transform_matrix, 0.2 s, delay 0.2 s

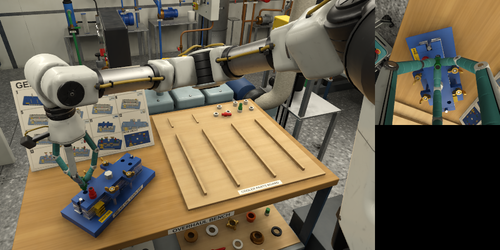R 570 -244 973, 0 0 -100, 39 -92 0, 8, tips 0 -10 199, 10 6 199, -9 5 199. Base. Camera 244 213 1483, 9 -82 -56, -99 -12 1
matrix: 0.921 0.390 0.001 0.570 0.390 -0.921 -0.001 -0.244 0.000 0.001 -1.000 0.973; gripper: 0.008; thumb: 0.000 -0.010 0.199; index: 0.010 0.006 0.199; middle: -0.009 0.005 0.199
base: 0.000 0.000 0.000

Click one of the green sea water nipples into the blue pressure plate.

matrix: 0.921 0.390 0.001 0.570 0.390 -0.921 -0.002 -0.245 0.000 0.002 -1.000 0.962; gripper: 0.000; thumb: 0.000 0.000 0.196; index: -0.003 -0.002 0.193; middle: 0.004 -0.003 0.193
